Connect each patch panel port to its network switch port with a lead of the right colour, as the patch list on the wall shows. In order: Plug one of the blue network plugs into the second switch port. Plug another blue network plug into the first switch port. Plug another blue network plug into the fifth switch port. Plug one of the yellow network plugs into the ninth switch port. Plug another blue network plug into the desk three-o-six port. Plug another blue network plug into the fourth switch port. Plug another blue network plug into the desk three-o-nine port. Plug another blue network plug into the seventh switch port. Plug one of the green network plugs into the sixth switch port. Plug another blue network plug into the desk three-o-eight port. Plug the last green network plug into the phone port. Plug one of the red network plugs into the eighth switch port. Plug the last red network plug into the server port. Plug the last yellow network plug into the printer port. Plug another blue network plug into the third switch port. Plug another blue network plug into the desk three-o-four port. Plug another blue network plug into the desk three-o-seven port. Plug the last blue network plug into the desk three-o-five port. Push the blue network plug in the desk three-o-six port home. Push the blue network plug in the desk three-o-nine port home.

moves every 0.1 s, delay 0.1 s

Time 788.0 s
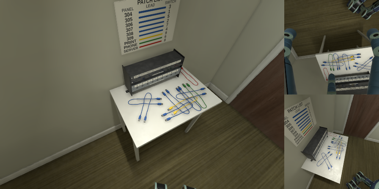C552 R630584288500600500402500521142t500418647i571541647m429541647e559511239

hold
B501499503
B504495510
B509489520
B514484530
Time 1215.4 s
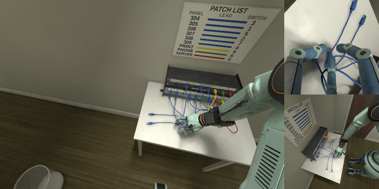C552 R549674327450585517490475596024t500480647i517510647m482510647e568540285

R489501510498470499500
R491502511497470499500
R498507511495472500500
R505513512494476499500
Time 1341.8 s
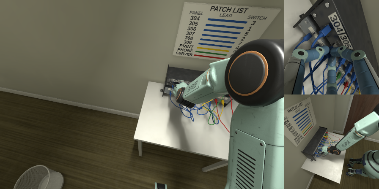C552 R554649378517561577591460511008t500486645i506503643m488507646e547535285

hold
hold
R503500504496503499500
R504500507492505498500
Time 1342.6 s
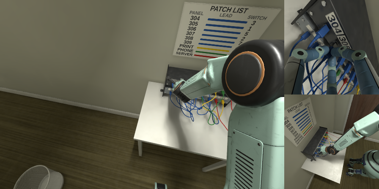C552 R555649379523566571591459510008t500486645i506504642m488508646e545536285

hold
hold
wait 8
R499500501
R499500502
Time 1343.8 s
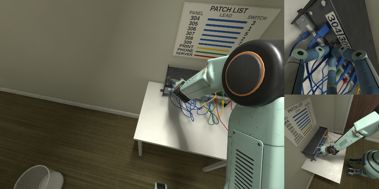C552 R555649379523566571591459510009t500486645i506504642m488508646e545536285

R500500504
R501500505
R501500504
hold
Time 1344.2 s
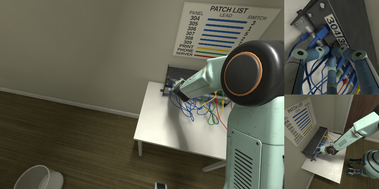C552 R555649381523566571591459510009t500486645i506504642m488508646e545536286

Rt500506498i499499500m506492496
Rt500507497i497498499m508491495
Ri498499499m507492495
R501500503t500508497i497498499m508491495
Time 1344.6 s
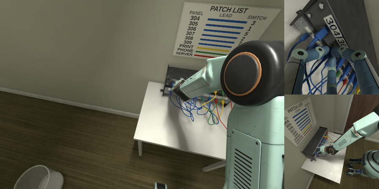C552 R555649381523566571591459510007t500486645i505503642m487508646e545536286

R501500504t500509496i497498498m510489494
R501500505t500510495i496497497m511488492
R501501506t500511494i495497496m513488491
Rt499512494i495496496m514487491
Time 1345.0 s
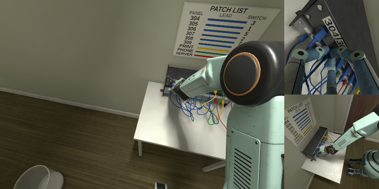C552 R555649383523567571591459510006t500486645i503502641m487507646e546537287

Ri495497497m514488491
R501500503
hold
Rt500509495i497498498m511491493
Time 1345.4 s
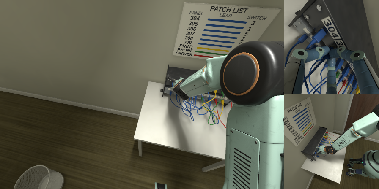C552 R555649383523567571591459510005t500486645i503502641m487507646e546537287

R501501501t500503498i499499499m504497498
R500501500t500499500i501501500m499500500
R500500499t500497500i503502500m497501500
R500500498
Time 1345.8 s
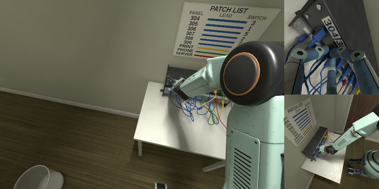C552 R555649382523566571591459510009t500484645i504502640m486508646e546537286

R499500493
R498500488
R497502488
R497504490i504502502m499501500
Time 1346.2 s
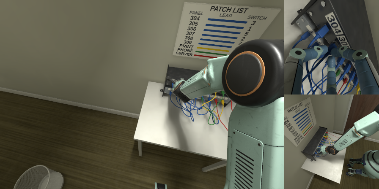C552 R554649378523566571591459510012t500483645i506504641m485508646e545535285

R499503494t500499501i507504504
Rt500498502i508505505m499501501
Ri507504504m499501501
Ri505503502
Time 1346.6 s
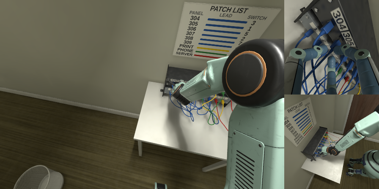C552 R554650377523566571591459510020t500481646i514508645m483509646e545535285

Rt500499500i503502501
Rt500509500i498499501m508495500
hold
hold
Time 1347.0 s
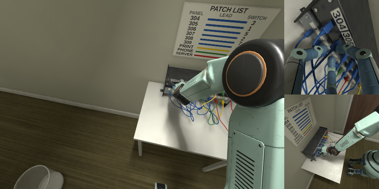C552 R554650377523566571591459510014t500487647i515509647m487507647e545535285

Ri499499500
Rt500502500
Rt500503500
Rt500504499
Rm502499499
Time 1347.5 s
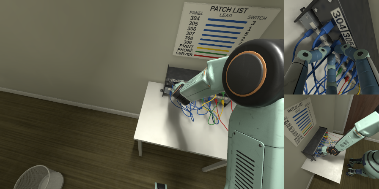C552 R554650377523566571591459510009t500490647i513508647m490506647e545535285

Rt500504498m504498499
Rt500503497m505497498
Rm507496498
Rt500502497m508495497
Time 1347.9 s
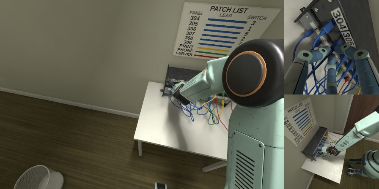C552 R554650377523566571591459510008t500490646i513508647m491506647e545535285

Rt500502497m508495496
R500500501t500503498m508495495
R500500503t500504499m507496495
R501500505
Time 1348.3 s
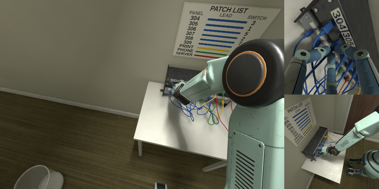C552 R554650377523566571591459510008t500489646i513508647m492504647e545535285

R502500509
R503500512t500501501m500501500
R503500512t500503502
R503500511t500505501m500502501
